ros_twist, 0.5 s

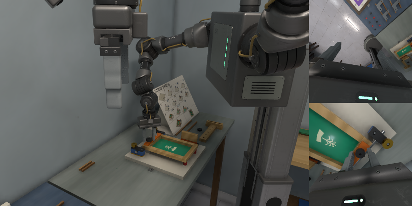R 375 -253 86, 0 0 -100, 95 30 0, 39. L 428 477 586, 0 0 -100, 0 -100 0, 110. Base. Camera 381 856 703, -3 -93 -36, -100 2 2

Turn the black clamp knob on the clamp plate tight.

right_twist: {linear: {x: -0.001, y: 0.000, z: 0.000}, angular: {x: 0.00, y: 0.00, z: 0.01}}
right_gripper: {position: 0.000}
left_twist: {linear: {x: 0.000, y: 0.000, z: 0.000}, angular: {x: 0.00, y: 0.00, z: 0.00}}
left_gripper: {position: 0.110}
cmd_vel: {linear: {x: 0.000, y: 0.000}, angular: {z: 0.000}}
